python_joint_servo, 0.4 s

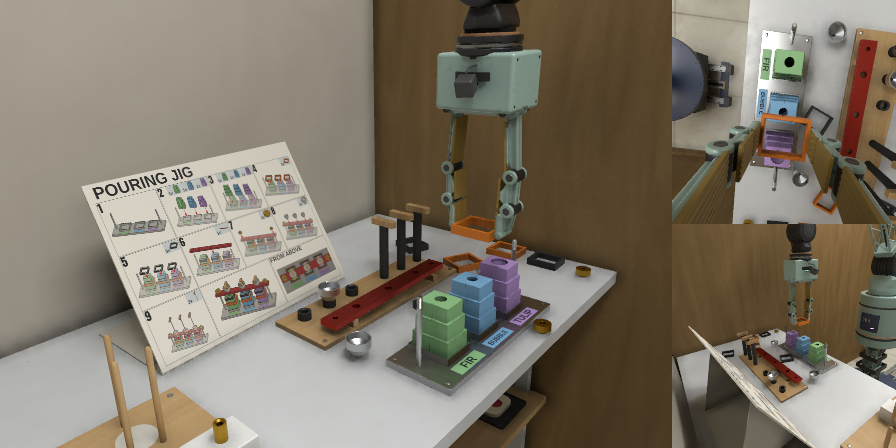R joints 0 33 116 -2 32 -88, 706 -10 195, 1 -2 -100, 100 -2 1, 64. Torso joints 157. Camera 323 697 456, 66 -68 -32, -72 -69 -3
arm.servo_j([0.007, 0.568, 2.017, -0.031, 0.552, -1.536])
arm.gripper.move(0.064)
torso.move(0.157)

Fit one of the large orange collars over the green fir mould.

arm.servo_j([-0.125, 0.625, 2.027, 0.004, 0.487, -1.446])
arm.gripper.move(0.056)
